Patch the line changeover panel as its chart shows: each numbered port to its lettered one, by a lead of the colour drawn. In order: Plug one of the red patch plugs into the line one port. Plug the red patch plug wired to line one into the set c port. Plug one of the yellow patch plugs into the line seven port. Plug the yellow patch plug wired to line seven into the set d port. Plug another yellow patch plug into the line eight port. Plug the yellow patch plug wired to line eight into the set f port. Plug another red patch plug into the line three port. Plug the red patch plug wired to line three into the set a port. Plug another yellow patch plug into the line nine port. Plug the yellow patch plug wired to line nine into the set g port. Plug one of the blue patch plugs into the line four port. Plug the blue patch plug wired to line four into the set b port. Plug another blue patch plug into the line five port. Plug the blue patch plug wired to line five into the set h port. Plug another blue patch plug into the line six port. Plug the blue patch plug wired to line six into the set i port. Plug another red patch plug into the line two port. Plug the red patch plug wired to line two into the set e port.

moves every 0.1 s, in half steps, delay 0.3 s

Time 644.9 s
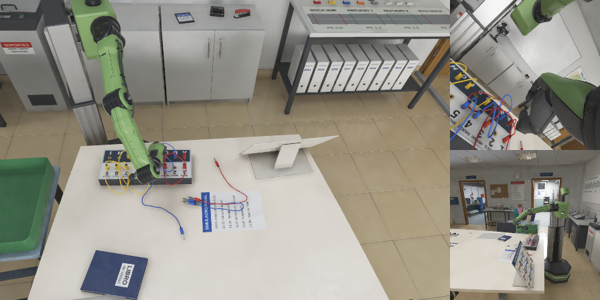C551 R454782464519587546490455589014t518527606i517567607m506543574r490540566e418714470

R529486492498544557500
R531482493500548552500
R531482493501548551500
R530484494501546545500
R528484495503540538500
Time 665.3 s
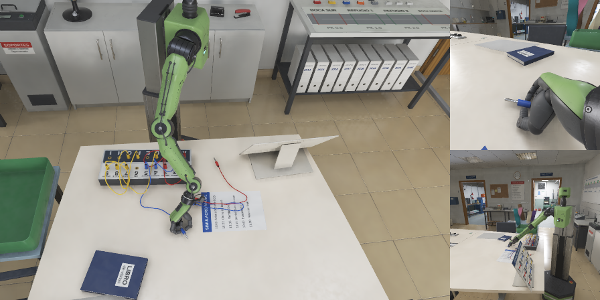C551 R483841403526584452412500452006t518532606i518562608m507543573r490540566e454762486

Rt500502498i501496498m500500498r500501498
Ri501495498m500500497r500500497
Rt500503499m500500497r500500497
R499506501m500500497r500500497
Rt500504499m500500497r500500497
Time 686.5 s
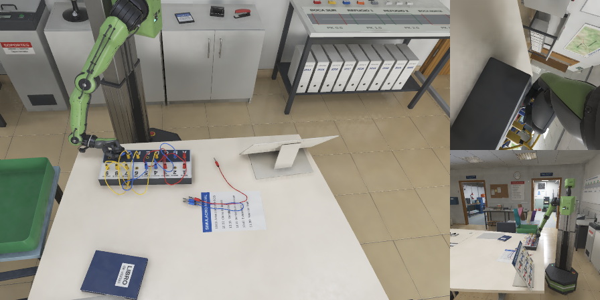C551 R398823489570530435565510575000t511541604i520553606m507545562r489544555e367740528

hold
hold
hold
hold
hold
hold
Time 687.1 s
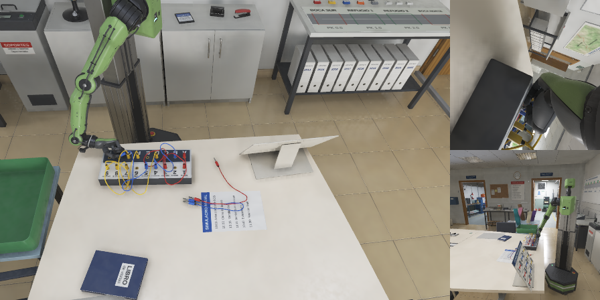C551 R398824489570531435566510575000t509542603i519552606m507545562r489544555e368740529

R494500497
hold
R497502497
R497504497
R496506498500502500500
R497508497500504500500
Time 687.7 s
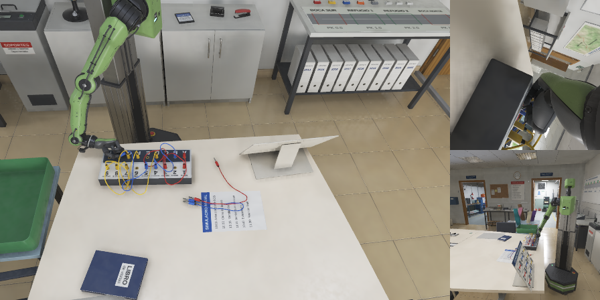C551 R398824489570531435565510575000t509542603i519552606m507545562r489544555e368740529

hold
hold
R497508497
hold
hold
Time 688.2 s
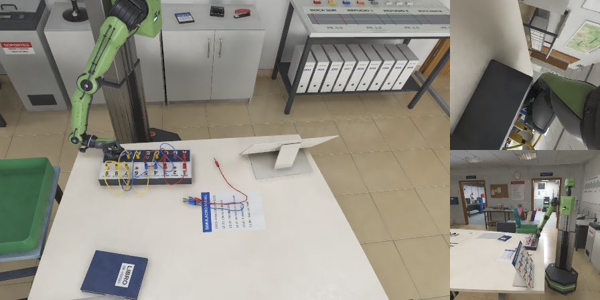C551 R398824489569530434567509574000t509542603i519552605m507545562r489544555e369741529

hold
R499502496500500500500
hold
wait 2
R500502497500500500500
hold
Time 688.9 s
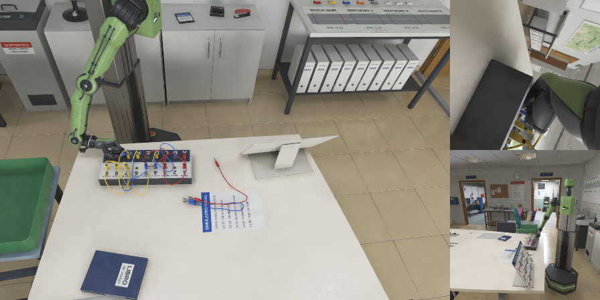C551 R398824489569530435566509574000t509542603i519552605m507545562r489544555e369741529

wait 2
Rt509514491
R499504499499500501500t510509495i502492494m500500502r501499502
R497508497497502503500t508497500i500504499m500499507r501499505
Rt507488503i498513502m499499510r500498507
R497508500t505488504i498515503m500499506
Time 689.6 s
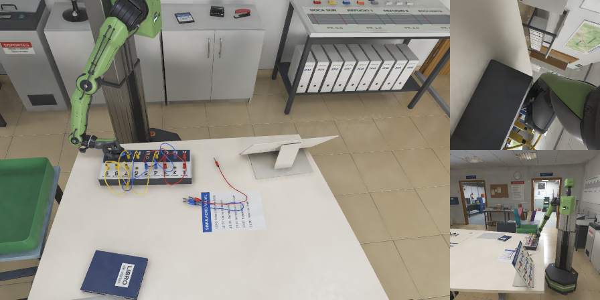C551 R398824489569530435566508574000t509542603i519552605m507545562r489544555e369741529

Rt506488504i498515503m500500502r500499505
Rt504493501i497515504m500500502r500499504
Rt502498500i497515505
Ri497515504
Ri498514504m500500502
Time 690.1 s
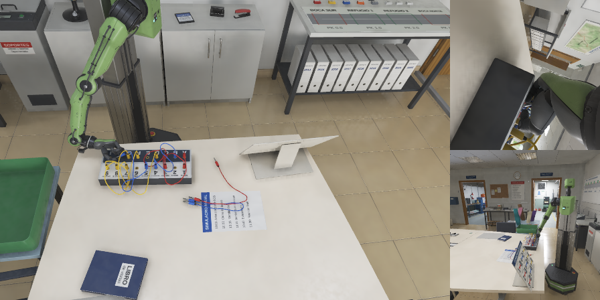C551 R397824488569531434567510574009t516527607i519559604m507543571r490541564e369741528

Ri498513504
R507506504i498513505
Ri498513505
Ri498513505
R507504504497500500500
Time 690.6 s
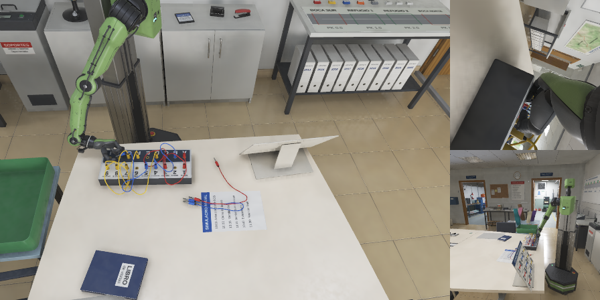C551 R397824488569531434567510574012t517527607i518565606m506543574r490541566e369741528

R506490503500494497500
R504472502502490493500
R501462499502486493500i500497500
R499462499502486493500i501493499
R499474501i501491498
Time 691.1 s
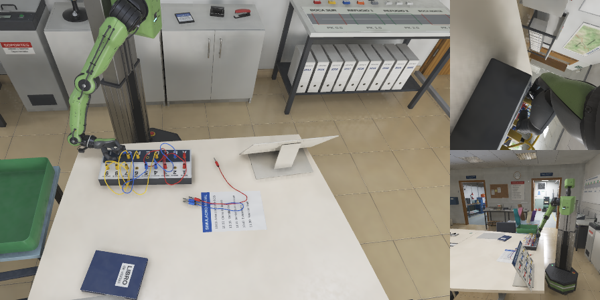C551 R398822489571530436564508576018t517527607i516577611m506543574r490541566e367740528

Ri501493497
R501498501500498500500i501495498
Ri501496498
R500500500
R500500500500500500500
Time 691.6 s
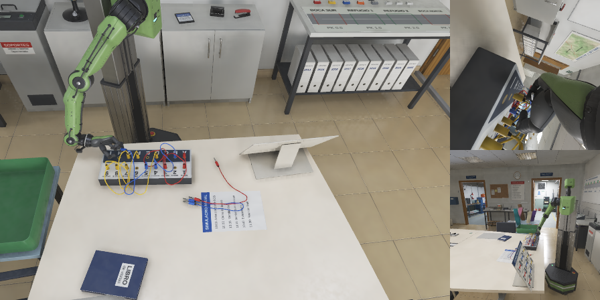C551 R398816489577528442559505581014t517527607i517568609m506543574r490541566e363735526

hold
Rm499501500
R500498500i499500500
R500486500e500488500
R500470500e500470500
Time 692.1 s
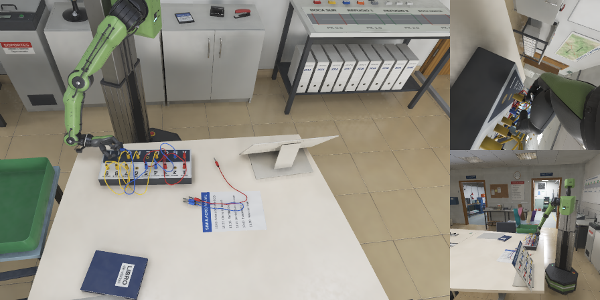C551 R398816489577528443558505581012t517527607i518566607m506543574r490541566e362735526

R501458501e500458500
R501456501m500500501e500456500
R501466501e500466500
R501482501i499500500e500482500
Rm501500500
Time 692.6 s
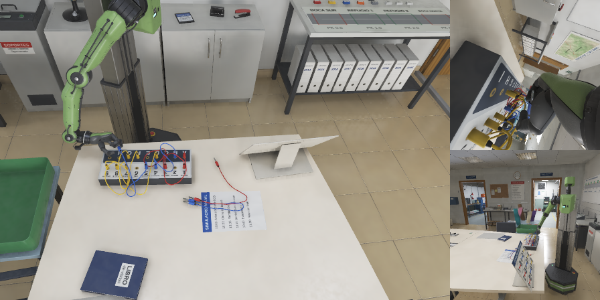C551 R398809488577528443558505581013t517527607i517566608m506544574r490541566e363729525

Ri499501500
hold
hold
Ri500499500
hold
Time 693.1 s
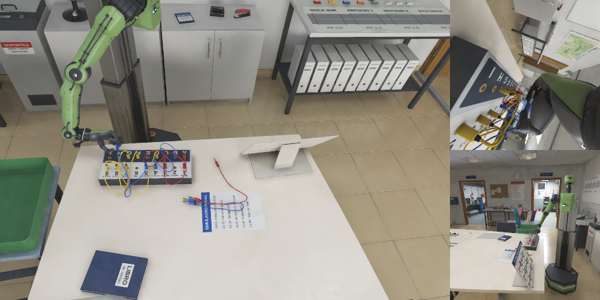C551 R398805489577528443558505581013t517527607i517567608m507544574r490541566e362725526

hold
R484484512503496497500
R468466524509490495500
R455438531514482492500
R452424534519476494500
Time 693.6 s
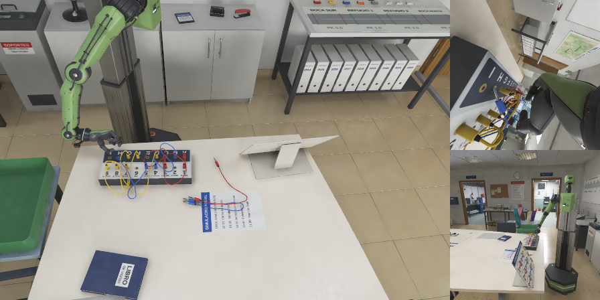C551 R398805489577528443558505581013t517527607i517566608m507544574r490541566e362725526

R469462534528488509500
R493514531533502527500i500501500
R515552510520514533500
R526570487503520533500
R526562475495516524500
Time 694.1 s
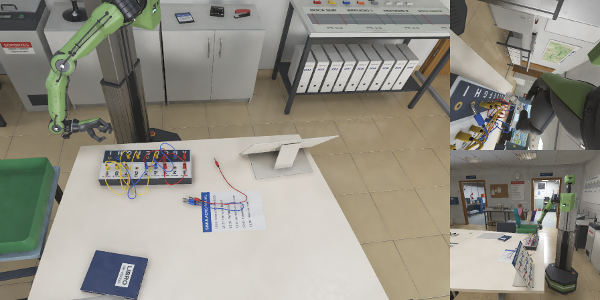C551 R388794498582539459549489587013t517527607i517566608m507544574r490541566e352712523

R522544477494512517500
R510522488
R503506497
hold
hold
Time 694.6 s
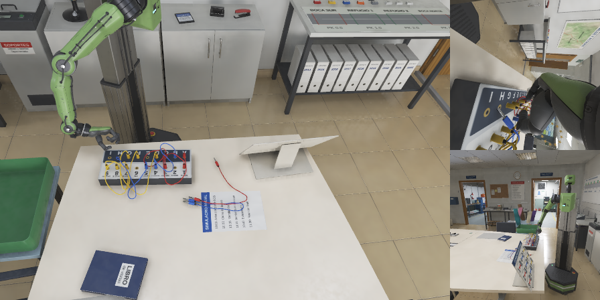C551 R393809494565557450561500579013t517527607i517567608m507544574r490541566e352713524

R503506497500502500500
R507512493500506500500
R512516489500508500500
R516520485500508500500
R512526486500512500500
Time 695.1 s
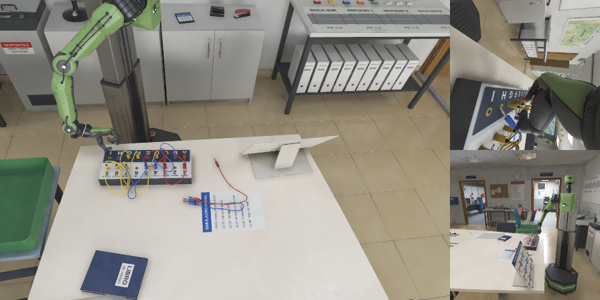C551 R394811494564557448563500578013t517527607i517567608m507544574r490541566e353714524

R509532492500514500500
R509530492500512500500
R510524490499510501500
R509520492501508501500
R507514493501506501500
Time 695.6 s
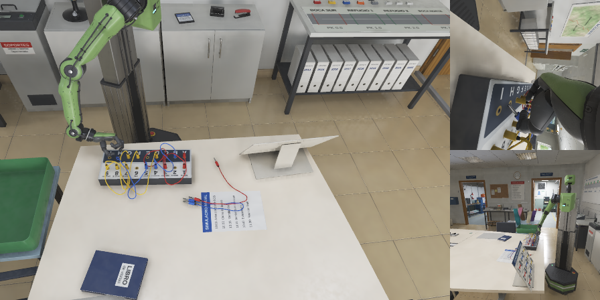C551 R396817490559557442570500571013t517527607i517567608m507544574r490541566e358721526

hold
R500502500
hold
hold
hold
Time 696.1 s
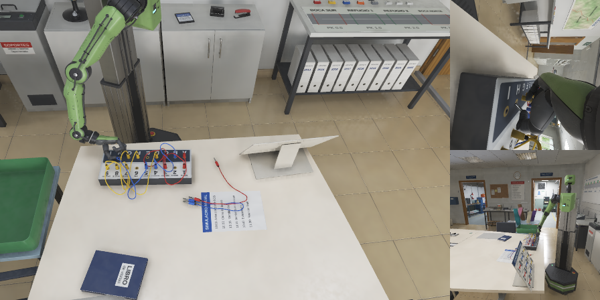C551 R398821488555557439574500567013t517527607i517567608m507544574r490541566e362725528

Rt500504500i500496500
Rt500505500i500495500
Ri500495500
Rt500499500i500495500
Rt500497500i501495500
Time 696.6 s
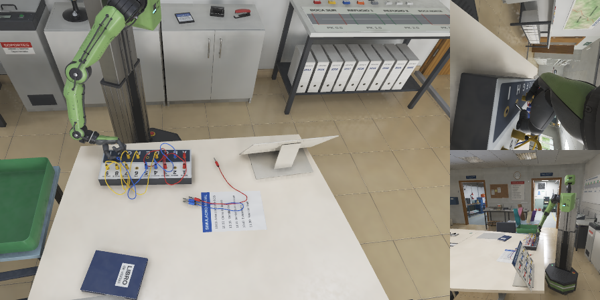C551 R398821488555557439574500567010t517529607i517565608m507544574r490541566e362725528

Ri501495500
Rt500498500i501495500
Ri500495500
Ri500495500
Rt500503499i500498499
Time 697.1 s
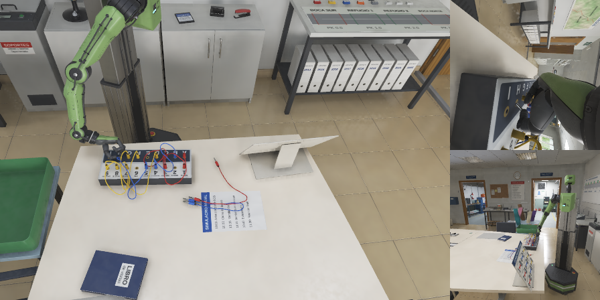C551 R398821488555557439574500567007t517529607i519557608m507544574r490541566e362725528

Rt501511496i502493495m499500498r500500498
Rt500505500i500498500m499500500r500500501
Rt500504501r500500501
Rt500502502m500500501
Rt500504500
